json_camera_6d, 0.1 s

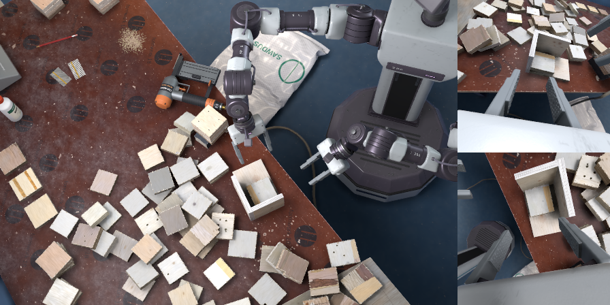R 89 3 1874, 28 69 67, -91 42 -6, 93. L 257 76 1847, -68 56 48, -41 -83 38, 50. Camera 1912, -11 -37 -92
{"right": {"position": [0.089, 0.003, 1.874], "rotation": [0.321, 0.594, -0.738, -0.906, 0.421, -0.056], "gripper": 0.093}, "left": {"position": [0.257, 0.076, 1.847], "rotation": [-0.611, -0.063, -0.789, -0.408, -0.829, 0.383], "gripper": 0.050}}

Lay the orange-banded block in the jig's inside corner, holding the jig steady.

{"done": true}
